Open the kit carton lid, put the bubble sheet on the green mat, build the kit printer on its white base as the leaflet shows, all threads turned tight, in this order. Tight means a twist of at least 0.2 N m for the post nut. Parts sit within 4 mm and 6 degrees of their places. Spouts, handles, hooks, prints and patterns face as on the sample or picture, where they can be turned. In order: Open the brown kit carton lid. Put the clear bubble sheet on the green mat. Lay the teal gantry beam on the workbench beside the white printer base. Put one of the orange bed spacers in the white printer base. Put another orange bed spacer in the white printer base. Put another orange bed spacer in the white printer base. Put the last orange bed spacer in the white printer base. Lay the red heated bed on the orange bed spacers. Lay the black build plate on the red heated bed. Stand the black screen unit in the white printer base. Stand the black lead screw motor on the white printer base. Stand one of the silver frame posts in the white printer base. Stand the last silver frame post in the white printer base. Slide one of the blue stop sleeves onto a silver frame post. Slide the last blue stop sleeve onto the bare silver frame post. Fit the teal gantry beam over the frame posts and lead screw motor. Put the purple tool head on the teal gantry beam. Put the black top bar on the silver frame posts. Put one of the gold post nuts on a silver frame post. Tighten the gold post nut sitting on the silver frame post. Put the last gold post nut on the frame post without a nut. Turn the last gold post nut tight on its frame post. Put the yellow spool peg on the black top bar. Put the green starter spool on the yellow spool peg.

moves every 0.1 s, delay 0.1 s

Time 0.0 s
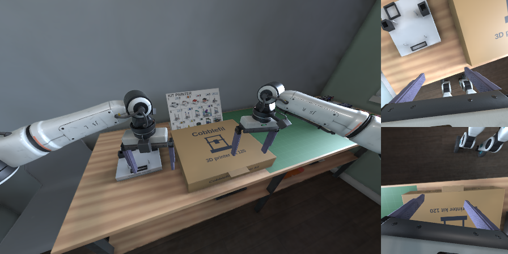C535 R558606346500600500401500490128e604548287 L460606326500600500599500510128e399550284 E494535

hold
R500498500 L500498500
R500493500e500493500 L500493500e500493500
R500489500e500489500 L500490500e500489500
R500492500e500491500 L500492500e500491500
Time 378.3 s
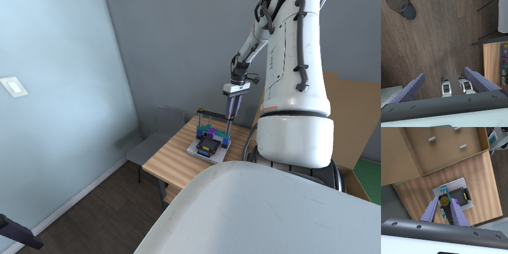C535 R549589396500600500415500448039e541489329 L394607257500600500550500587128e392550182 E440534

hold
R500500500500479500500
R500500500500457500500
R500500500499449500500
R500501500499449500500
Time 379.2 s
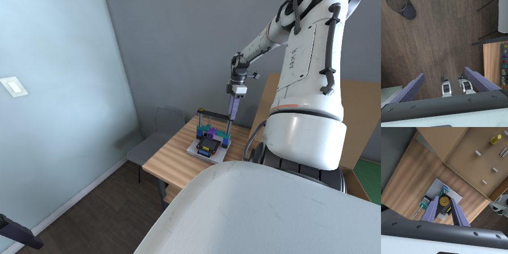C535 R549589396501600499509499400039e554493328 L394607257500600500550500587128e392550182 E440534

R500500500500449500500
R500500500500453501500
R501500500500471500500
R500500500500490500500
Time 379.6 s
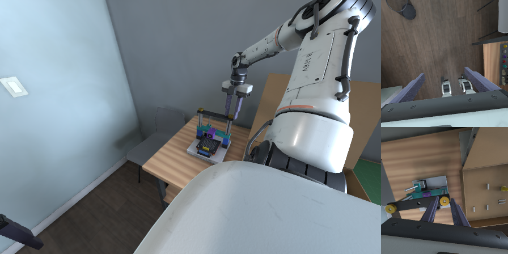C535 R549589396500600500575500434039e563497327 L394607257500600500550500587128e392550182 E440534

hold
R500500500500501500479
hold
hold
hold
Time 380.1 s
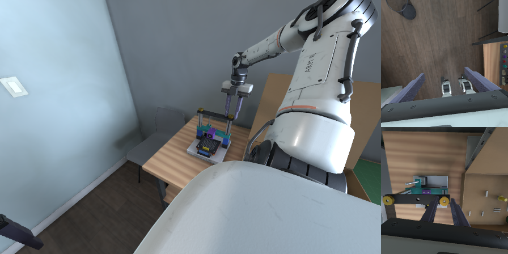C535 R549589396500600500580500440039e563497327 L394607257500600500550500587128e392550182 E440534

hold
hold
hold
hold
R500500500500521500500
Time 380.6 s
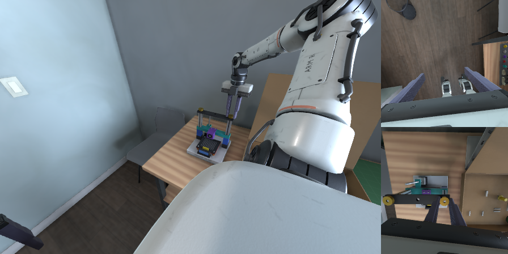C535 R549589396500600500580500440028e563497327 L394607257500600500550500587128e392550182 E440534

R500500500500543500500
R500500500500551500500
R500500500500551499500
R500500500500551499500
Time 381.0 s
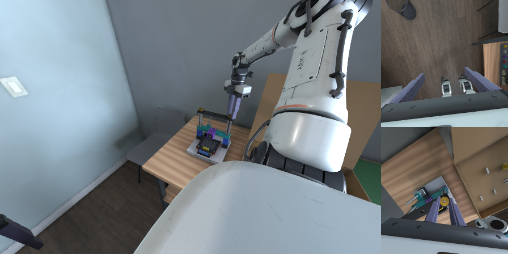C535 R549589396500600500531500405027e558494327 L394607257500600500550500587128e392550182 E440534

R500500500500551500500
R500500500500550500500
R500500500500550499500
R500500500500552499500
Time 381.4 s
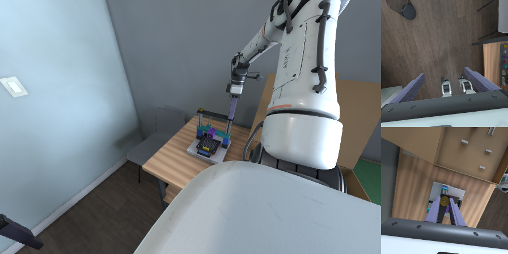C535 R549589396500600500456500410027e549491328 L394607257500600500550500587128e392550182 E440534

R500500500500549499511
R500500500500482500500
hold
hold
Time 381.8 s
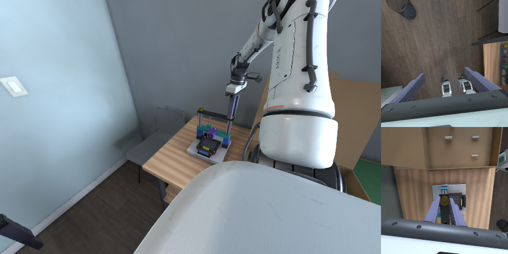C535 R549589396500600500444500417028e545490328 L394607257500600500550500587128e392550182 E440534

hold
hold
R500500500500501500500
R500500500500502500500
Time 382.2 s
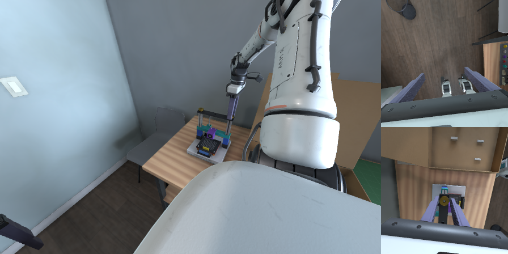C535 R549589396500600500444500417038e546490328 L394607257500600500550500587128e392550182 E440534

R500500500500503500500
R500500500500503500500
R500500500500503500500
R500500500500503500500
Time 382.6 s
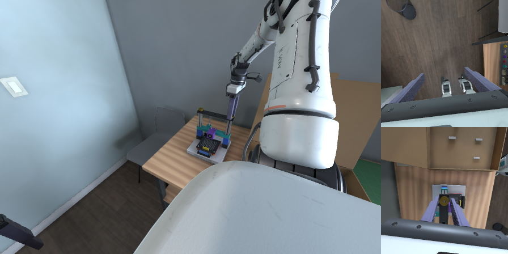C535 R549589396500600500441500419038e546490328 L394607257500600500550500587128e392550182 E440534

R500500500500502500500
R500500500500502500500
R500500500500503500500
R500500500500503500500
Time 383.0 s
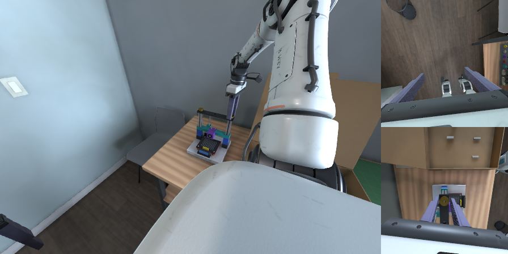C535 R549589396500600500438500422038e545490328 L394607257500600500550500587128e392550182 E440534

R500500500500502500500
R500500500500502500500
R500500500500503500500
R500500500500503500500
